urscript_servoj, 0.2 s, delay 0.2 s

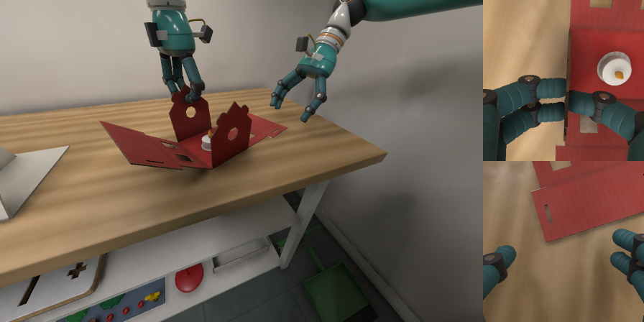R joints 39 81 -24 89 113 -75 9, 458 -369 45, 1 54 -84, 100 -3 -1, 88, tips 0 -53 146, 12 52 147, -12 52 147. L joints 109 6 -72 46 -96 87 -105, 538 -133 80, -1 -1 -100, -98 -22 1, 0, tips 0 10 129, 12 -4 130, -12 -4 130. Torso joints 419. Base. Head -32 39. Camera 174 -45 202, 66 -41 -63, -53 -85 0
servoj([0.6782, 1.4056, -0.4206, 1.5609, 1.9742, -1.3022, 0.1641]) # right
rq_move(77) # right
set_thumb([0.000, -0.053, 0.146]) # right
set_index([0.012, 0.052, 0.147]) # right
set_middle([-0.012, 0.052, 0.147]) # right
servoj([1.9020, 0.1072, -1.2570, 0.7948, -1.6763, 1.5239, -1.8411]) # left
rq_move(255) # left
set_thumb([0.000, 0.010, 0.129]) # left
set_index([0.012, -0.004, 0.130]) # left
set_middle([-0.012, -0.004, 0.130]) # left
set_torso([0.419])
set_base([0.000, 0.000, 0.0000])
set_head([-0.5537, 0.6791])

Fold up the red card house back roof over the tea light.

servoj([0.7153, 1.3779, -0.4429, 1.5238, 1.9463, -1.3276, 0.1394]) # right
set_index([0.012, 0.051, 0.147]) # right
servoj([1.9280, 0.0314, -1.2602, 0.6607, -1.6666, 1.5123, -2.0985]) # left
set_thumb([0.000, -0.004, 0.120]) # left
set_index([0.012, 0.008, 0.122]) # left
set_middle([-0.012, 0.009, 0.122]) # left
set_base([0.000, 0.000, 0.0002])
